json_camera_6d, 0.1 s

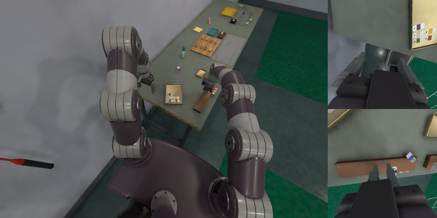R 285 -123 861, 3 36 93, 39 -86 32, 25. L -110 -130 803, 0 51 86, 89 38 -23, 94. Camera 745, 0 -51 -86
{"right": {"position": [0.285, -0.123, 0.861], "rotation": [-0.920, -0.354, 0.167, 0.391, -0.863, 0.321], "gripper": 0.025}, "left": {"position": [-0.110, -0.130, 0.803], "rotation": [0.447, -0.771, 0.454, 0.895, 0.384, -0.228], "gripper": 0.094}}

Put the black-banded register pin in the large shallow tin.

{"right": {"position": [0.331, -0.123, 0.868], "rotation": [-0.881, -0.430, 0.199, 0.472, -0.833, 0.288], "gripper": 0.025}, "left": {"position": [-0.110, -0.130, 0.803], "rotation": [0.447, -0.771, 0.454, 0.895, 0.385, -0.227], "gripper": 0.094}}
